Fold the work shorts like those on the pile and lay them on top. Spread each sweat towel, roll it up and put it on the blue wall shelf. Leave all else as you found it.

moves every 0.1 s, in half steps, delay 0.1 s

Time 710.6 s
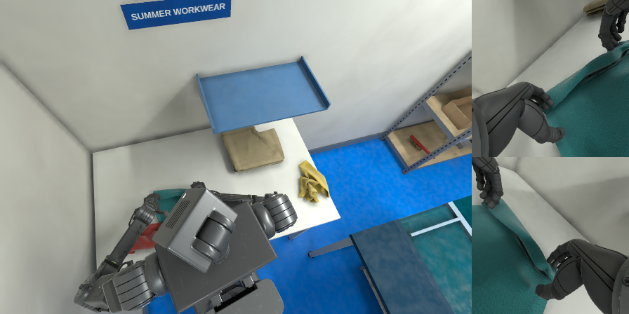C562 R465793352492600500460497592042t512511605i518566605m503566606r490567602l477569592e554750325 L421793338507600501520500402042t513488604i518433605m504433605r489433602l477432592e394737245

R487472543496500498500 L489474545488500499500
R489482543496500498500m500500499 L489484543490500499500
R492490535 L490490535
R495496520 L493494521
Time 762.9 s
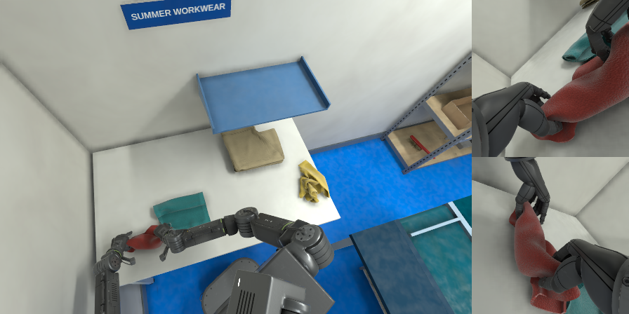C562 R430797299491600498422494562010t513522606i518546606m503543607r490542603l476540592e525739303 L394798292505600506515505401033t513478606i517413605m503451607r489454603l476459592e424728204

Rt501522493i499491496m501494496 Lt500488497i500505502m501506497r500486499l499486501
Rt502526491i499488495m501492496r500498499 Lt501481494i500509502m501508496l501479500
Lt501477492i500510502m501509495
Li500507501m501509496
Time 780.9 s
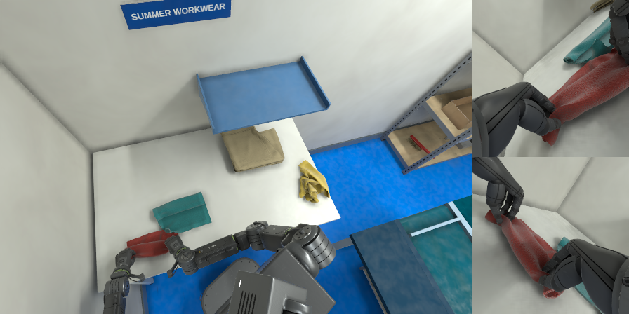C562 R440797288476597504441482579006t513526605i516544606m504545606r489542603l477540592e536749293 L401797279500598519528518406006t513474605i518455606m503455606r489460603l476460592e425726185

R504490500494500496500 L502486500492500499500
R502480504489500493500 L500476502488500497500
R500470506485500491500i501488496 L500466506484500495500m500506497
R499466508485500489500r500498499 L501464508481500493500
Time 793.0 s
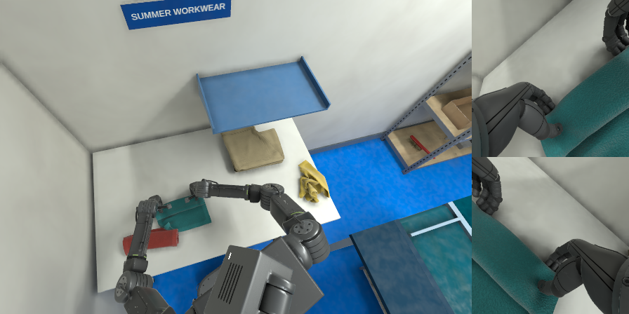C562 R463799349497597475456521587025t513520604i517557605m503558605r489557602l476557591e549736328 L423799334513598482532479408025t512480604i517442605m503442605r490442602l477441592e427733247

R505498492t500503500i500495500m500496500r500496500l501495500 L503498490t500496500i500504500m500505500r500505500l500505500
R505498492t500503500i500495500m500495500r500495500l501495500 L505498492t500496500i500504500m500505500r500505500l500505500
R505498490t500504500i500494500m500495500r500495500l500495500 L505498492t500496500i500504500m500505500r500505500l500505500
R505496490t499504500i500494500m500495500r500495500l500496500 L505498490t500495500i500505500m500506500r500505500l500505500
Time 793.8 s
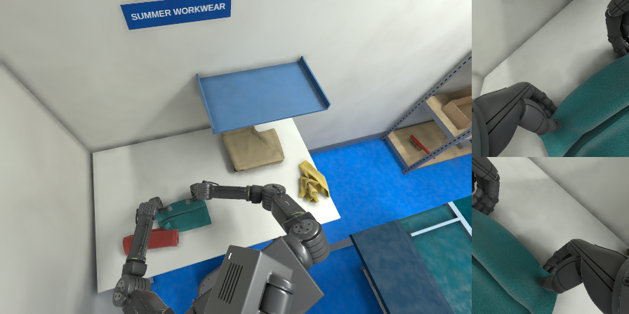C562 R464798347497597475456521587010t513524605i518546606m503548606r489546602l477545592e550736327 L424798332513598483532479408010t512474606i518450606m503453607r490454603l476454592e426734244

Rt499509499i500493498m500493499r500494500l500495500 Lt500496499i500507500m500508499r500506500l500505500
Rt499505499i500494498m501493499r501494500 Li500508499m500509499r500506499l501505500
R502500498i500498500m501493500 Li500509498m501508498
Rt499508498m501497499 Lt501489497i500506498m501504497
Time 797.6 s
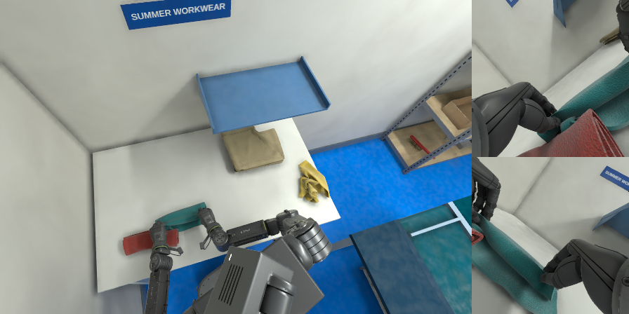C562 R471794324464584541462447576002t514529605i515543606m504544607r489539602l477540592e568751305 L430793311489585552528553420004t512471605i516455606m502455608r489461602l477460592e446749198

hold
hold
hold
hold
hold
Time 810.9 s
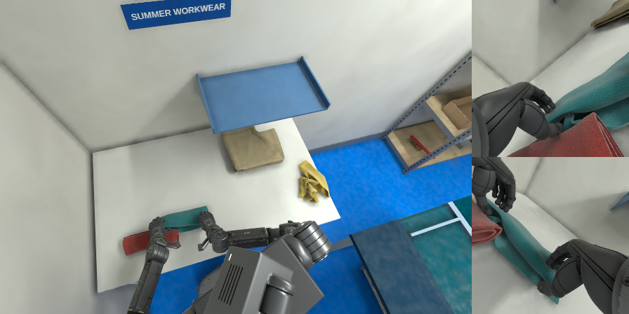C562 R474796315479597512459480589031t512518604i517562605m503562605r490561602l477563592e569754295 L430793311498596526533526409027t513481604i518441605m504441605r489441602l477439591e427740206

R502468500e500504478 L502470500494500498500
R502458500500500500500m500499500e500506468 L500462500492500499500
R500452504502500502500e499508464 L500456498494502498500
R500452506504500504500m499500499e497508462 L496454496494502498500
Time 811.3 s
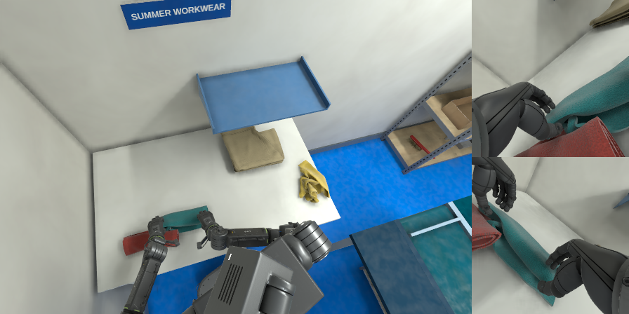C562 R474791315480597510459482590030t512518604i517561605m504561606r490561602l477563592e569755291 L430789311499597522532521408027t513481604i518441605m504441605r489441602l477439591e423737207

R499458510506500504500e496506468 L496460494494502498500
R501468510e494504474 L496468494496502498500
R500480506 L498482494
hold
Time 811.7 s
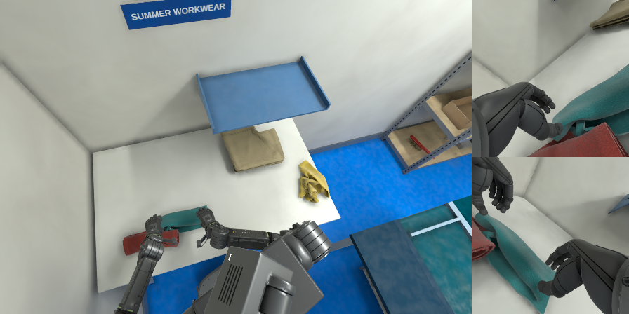C562 R474784317479597512459480589030t512518604i517561605m503561605r490561602l477563592e569756286 L429783310500598519532518407027t513481604i518441605m504441605r489441602l477439591e420734206

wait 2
R502498500 L502498500
hold
R502498502t500494500i500506500m500506500r500506500l500506500 L498498498t500506500i500494500m500494500r500494500l500494500
R500498504500502500500t500489500i500511500m500511500r500512500l500511500 L492498495498502500500t500511500i500488500m500488500r500488500l500489500
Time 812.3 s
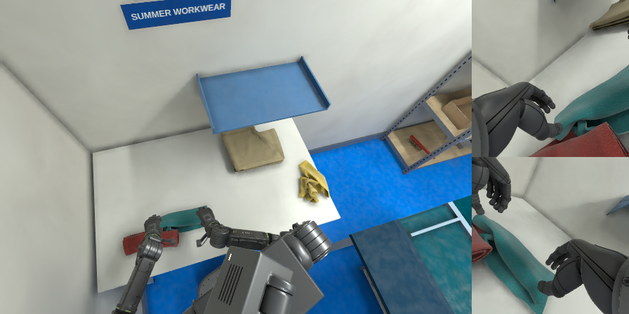C562 R474784317479597513459479589033t512517604i517562605m503562605r490562602l477565592e569756286 L429782310501598519531518407029t513482604i518440606m503440605r489440602l477437591e420733206

R499498510498502498500t500484500i500516500m500516500r500515500l500512499 L481498489498502498500t500516500i500484500m500484500r500486500l500485499
R497500514496504498500t500482500i500517500m500517500r500517500l500512497 L471498484498502498500t500518500i500483500m500483500r500483500l500485497
R495500518496504498500t500482499i500517499m500518500r500517500l501510496 L465500481498502498500t500518499i500484499m500483500r500485500l500486495
R495500518496506498500l501508496 L461498481496504498500t500514499i500489499m500486500r500487500l500490495
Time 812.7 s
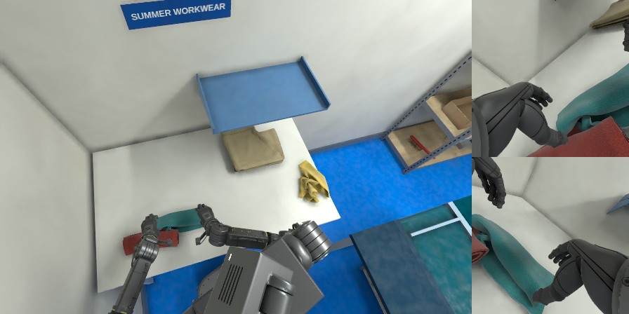C562 R473784319480597512461481590075t512496605i518584606m503583605r490583603l477580590e567756287 L425782307502598518530517406071t512502604i518419606m503419606r489419603l477418589e417730205

R495500518496506498500i500506499r500507500l500507496 L460498479496504498500i500492499r500492500l500494497
R495500520494506498500l499506497 L460498479496504498500r500494499l500498499
R495504518492508497500t500499500r500501500 L460498479496504498500
R497506514492508497500 L460498479496504498500l500499500
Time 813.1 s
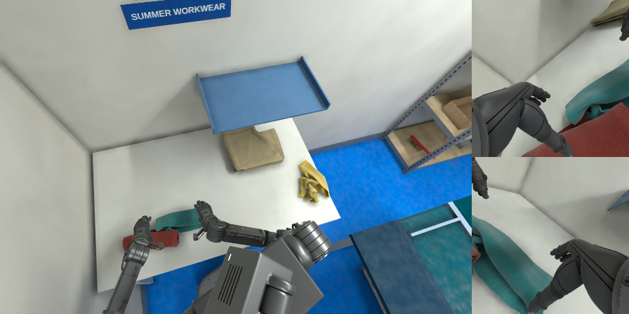C562 R472784322481598509464485592081t512490603i518588605m503589605r490590602l477587586e564756288 L418782304503599515528514405081t512510603i518412605m503411605r489410602l477413586e414725202

R497510508492508497500 L460498479496504496500
R498514506492506497500 L458498479
R500518504494506496500 L460498479496504496500
R500520504494504496500 L460500479
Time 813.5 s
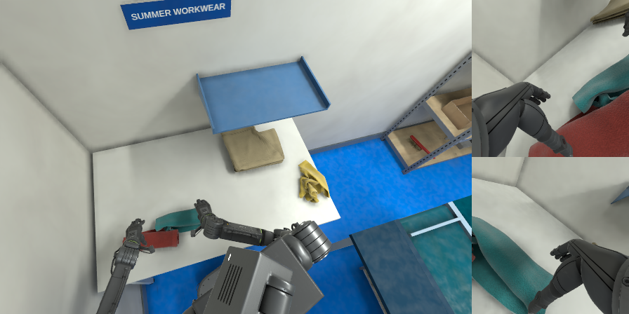C562 R471787324484599505467490594081t512490603i518588605m503589605r490590602l476588585e561756288 L411782300506599513526511404081t512510603i518412605m503411605r489410602l477413586e411720200

R500520502494504496500 L460500479496504496500
R502520502494504496500 L460498477496504496500
R502520500494504496500 L460502479494504496500
R502520500 L462508479492504499500
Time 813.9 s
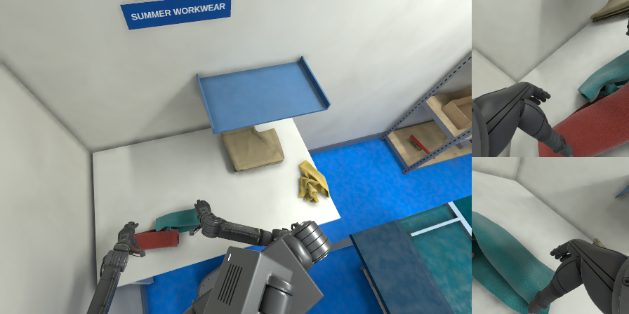C562 R471790324486599502469494595081t512490603i518588605m503589605r490590602l476588585e560756287 L404783297508599510524508403081t512510603i518412605m503411605r489410602l477413586e408715199

R502520500498502498500 L468516480492502499500
R502520500498502500500 L473524482492502499500
R502522500498502500500 L479532485492500499500
R502520500 L485538489492500499500e499506518
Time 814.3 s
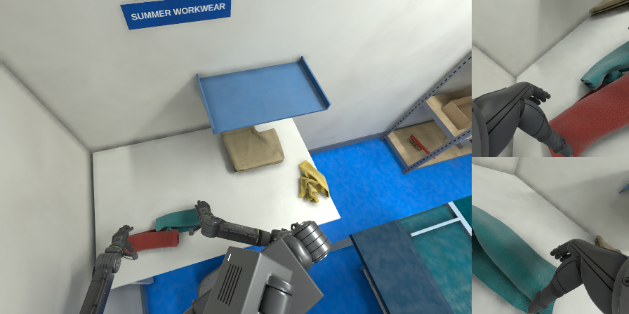C562 R471794324487599501470496595081t512490603i518588605m503589605r490590602l476588585e559756287 L399786294509599506523503403081t512510603i518412605m503411605r489410602l477413586e407714200

R504522500498502498500 L492540495
R504520500 L496544496496500500500
R504520498498500500500 L500544498
R502520498498500500500 L502544498
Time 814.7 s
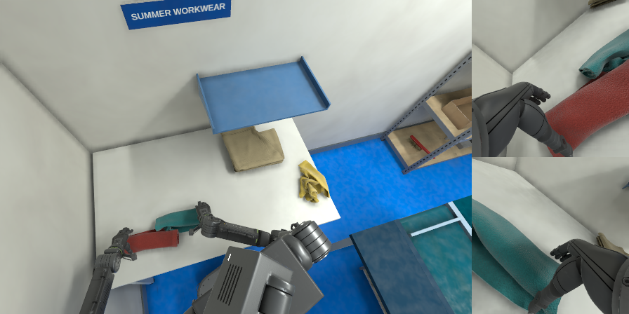C562 R471797324488599500471497596081t512490603i518588605m503589605r490590602l476588585e559756286 L397794293510599503523500403081t512510603i518412605m503410605r489410602l477413586e408717203

R502518498 L502540500
R502516500498502500500 L502534500
R502510500 L504524500
hold
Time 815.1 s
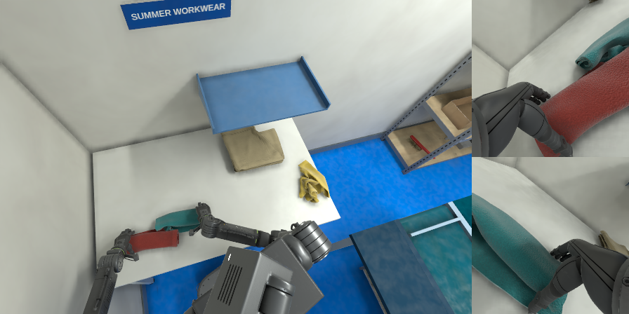C562 R471800324488599499472498596081t512489603i518588605m503589605r490590602l476588585e558756286 L397800293510599503523500403081t512510603i518412605m503410605r489410602l477413586e409720205

hold
Rt501500500 L502500500
Rm501500500
hold
Rt500505501i500497500m500497500r500497500l500498501 Lt500493502i500503501m500503500r500504500l500503502
Rt500507501i500495500m500494500r500495500l500496502 Lt500491502i500505501m500505500r500506500l500504502
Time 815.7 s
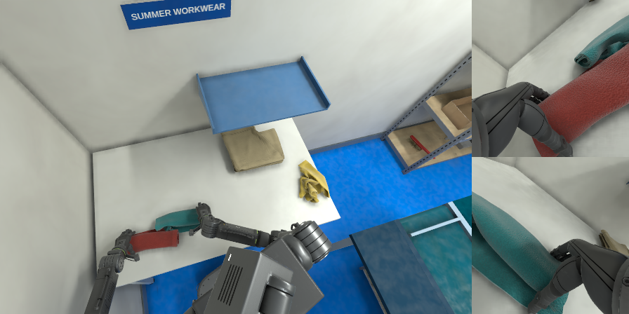C562 R471800324488599498472498596081t513489603i518587605m504589605r490589602l477588586e558756286 L397801293510599503523501403081t512509604i518413605m504411605r489411602l477414587e409720206

Ri500496500 Lt500492501i500504500r500506500l500504502
Ri500499499m500494500r500496500 Lm500505500r500506500l500503501
Rt500503501i500501499m500494500r500496500 Lt500497500i500499499m500505500r500506500l500501500
Rm500494500r500496500 Lt500497500i500498499m500505500r500506500l500501501
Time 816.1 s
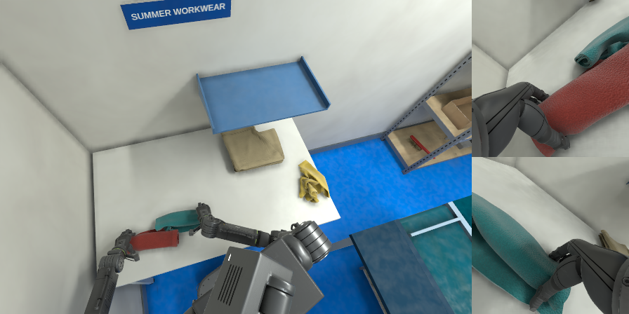C562 R471800324487599499472498596074t513494604i517580607m504581605r490583602l476584587e558756286 L397801293510599503523501403071t512502605i517420607m504416605r489419602l477419589e409720206

Rt500498500i500507498m500495500r500496500l500496502 Lt500496500i500493498m500505500r500506500l500505503
Rm500495500r500496500l500492504 Lm500506500r500506500l500511503
Rm500495500r500496500l500487504 Lt500496500r500506500l500502501
Rm500495500r500496500l501488502 Lt500496500m500505501r500506500l500503501
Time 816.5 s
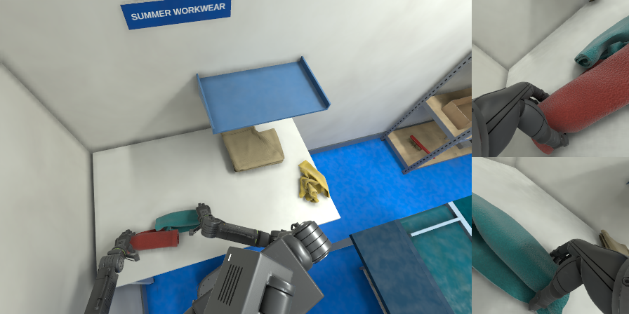C562 R471800324488599498472498596076t513492604i517585606m504575605r490578602l476576591e558756286 L397801293510599503523501403067t512498605i517416606m504421605r489426602l477426592e409720206

Rm500495500r500496500 Lm500505500r500506500l500506500
Rm500495500r500496500l500495500 Lt500496500m500505500r500505500l500506500
Rm500495501r500496500l500494500 Lt500496500m500505500r500505500l500504500
Rm500495501r500495500 Lt500496500m500505500r500505500l500505500
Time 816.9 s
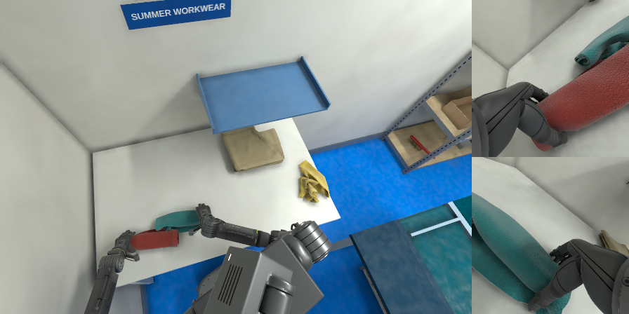C562 R471800324488599498472498596074t513492604i517586605m504570605r490574602l477566592e558756286 L397801293510599503523501403061t512494605i517415606m504426605r489433602l477431592e409720206

Rm500495500r500495500l500495500 Lt500496500m500505500r500505500
Rm500495500r500495500l500495500 Lt500496500m500505500r500505500l500505500
Rm500494500r500495500l500495500 Lt500496500m500505500r500505500l500505500
Rm500495500r500495500l500495500 Lt500496500m500505500r500505500l500505500
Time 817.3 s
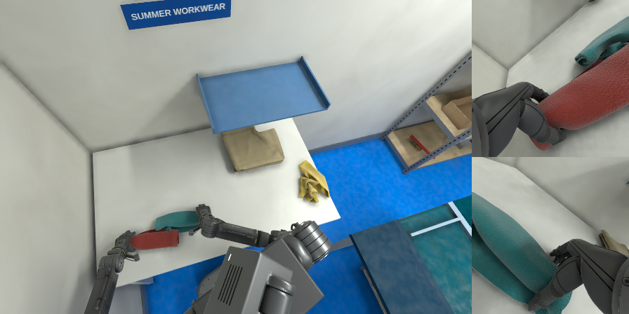C562 R471800324488599498472498596071t513492604i517586605m504564606r490567602l477560592e558756286 L397801293510599503523501403055t513490605i517415606m504431605r489438602l477437592e409720206

Rm500495500r500495500l500495500 Lt500496500m500505500r500504500l500505500
Rm500495500r500495500l500495500 Lt500496500m500505500r500505500l500505500
Rm500495500r500495500l500495500 Lt500496500m500505500r500505500l500505500
Rm500494500r500495500l500495500 Lt500496499m500505500r500505500l500506500
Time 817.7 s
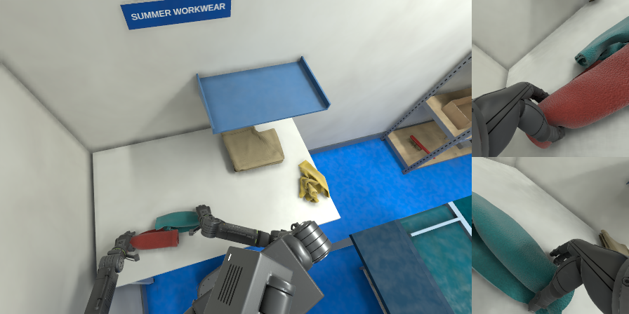C562 R471800324488599498472498596068t513492604i517586605m504558606r490561602l477554592e558756286 L397801293510599503523500403049t513487605i517415606m504436605r489444602l476444592e409720206

Rm500494500r500495500l500495500 Lt500496499r500505500l500506500
Rm500494500r500494500l500495500 Lt500496500m500505500r500505500l501506500
Rm500494500r500494500l500495500 Lt500496500r500505500l501506500
Rm500494500r500494500l500495500 Lt500496500m500504500r500505500l500506500
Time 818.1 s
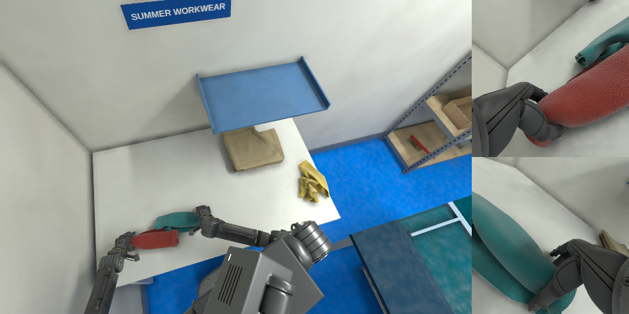C562 R471800324488599498472498596065t513492604i517586605m504552606r490554602l477547592e558756286 L397801293510599503523500403044t513483604i517415605m504440605r489450602l477451592e409720206

Rm500494500r500494500l500495500 Lt500496500m499505500r500505500l500506500
Rm500494500r500494500l500495500 Lt500496500r500505500l500506500
Rm500494499r500494500l500496500 Lt500495500m500505500r500505500l500506500
Rm500494499r500494499 Lt500495500m500505500r500506500
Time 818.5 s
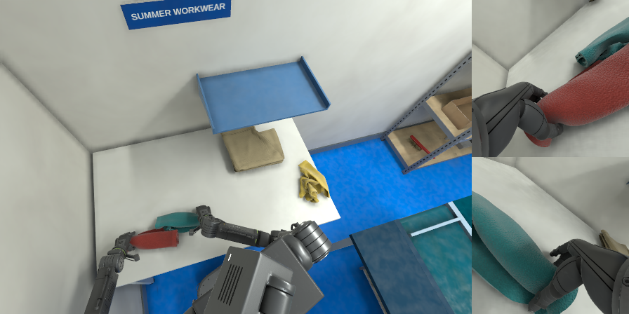C562 R471800324488599498472498596062t513491604i517586605m504545606r490547603l476541592e558756286 L397801293510599503523501403040t513482605i517415605m503443605r489456603l476458592e409720206

Rm500494499r500494499 Lt500494500m500506500r501506500
Rm500495500r500494500 Lt500493500
Rt500508502i500499500m500499499r499509501l499507501 Lt500492499m500507499
Rt500520503i500493502m500497498r500517500l500520500 Lt500497499m500507499
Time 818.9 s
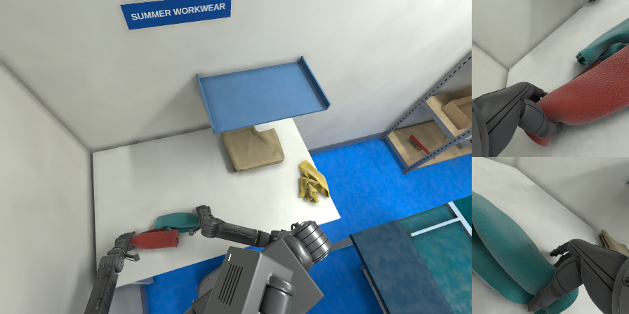C562 R471800324488599498472498596059t513491604i517585606m504540606r490543603l476542592e558756286 L397800293510600503523501403037t512480605i517415605m503445606r490460603l476460592e409720206

Rt500530502i500488502m500495496 Lm500507499r500502499
Rt500531501i500489502m500494496 Lt501490497i500501500m501503498r499487500l498490501
Rt500525499i500492501 Lt502478494i500506501m501505497r500475499l500474500
Ri500495500m501494497r500499500l501500500 Lt503470490i500511502m501508496l501475499
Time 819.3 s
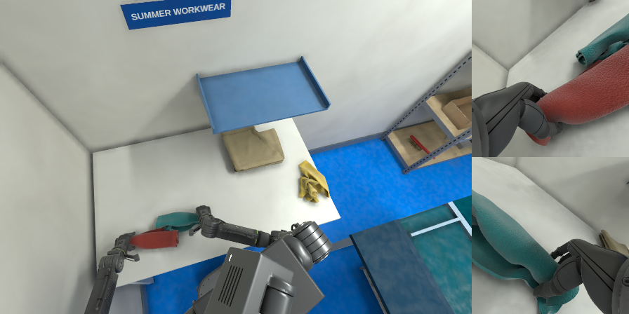C562 R471800323488599498472498596030t514513607i517572608m503539604r490558602l476560592e558756286 L397801293510600503523501403031t513476604i517419607m503446606r489449603l474450593e409720206

Rr500499500 Lt503472489i500510501
Rt501524491i500485495m502491497r500494500l500494500 Lt502482492
Rr500489500l500489500 Lm500508497r500499500l501499500
Rt501527489i500483494r500484500l500484500
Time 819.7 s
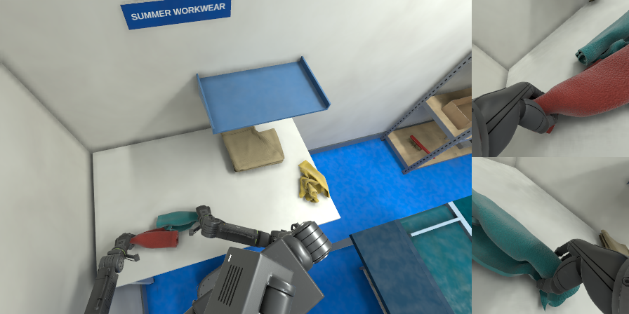C562 R471800324488599498472498596013t515524604i517558605m502541606r490553603l477554592e558756286 L397801293510599503523500403012t514463601i517430608m504447605r490436602l477434592e409720206

R502502500500500500500t500522492i500491498r500485500l500486500
hold
Rr500495499
hold
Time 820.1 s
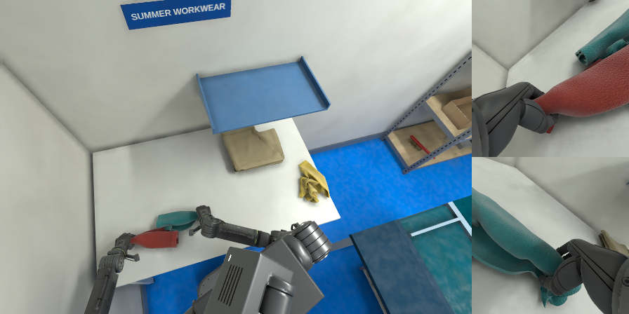C562 R471800324488599498472498596009t516526603i517553604m502541606r489540603l477540592e558756286 L397801293510599503523500403012t514463601i517430608m503447605r489436602l477434592e409720206

hold
R502494500e501500508 L502492500
R502486500502500500500 L504484500500500502500
R502474500504500498500 L504472500502500504500
R500462498506500498500 L506462500504500506500
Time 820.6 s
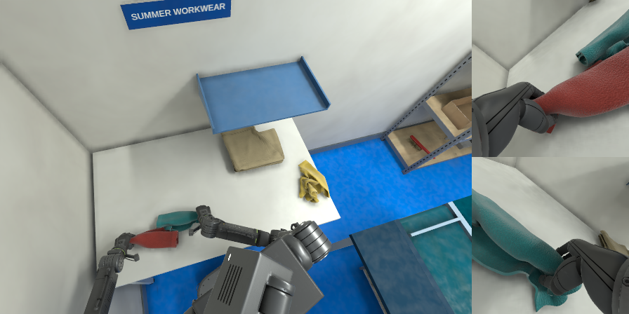C562 R471799324488599499472497596009t515526603i517553604m502542607r489540603l477540592e558756287 L397799293509600503523501403011t514462601i517430608m503447605r489436602l477434592e409719205

R500456498506500498500 L506454500504500506500
R500454498506500498500 L506452500504500506500
R498454500508500497500 L508454499504500506500
R496454500508498499500 L508454501504500506500
